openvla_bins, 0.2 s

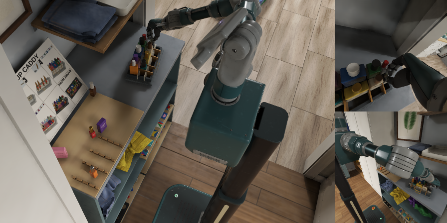R -74 -354 1669, -24 58 78, -51 -75 41, 9, tips 15 33 124, 25 57 126, 6 58 125, -10 43 56, -22 42 51. Base. Camera 1321, 6 -54 -84

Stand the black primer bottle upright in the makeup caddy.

128 130 130 128 128 128 0 128 128 128 128 128 128 128 128 128 128 128 128 128 128 128 128 128 128
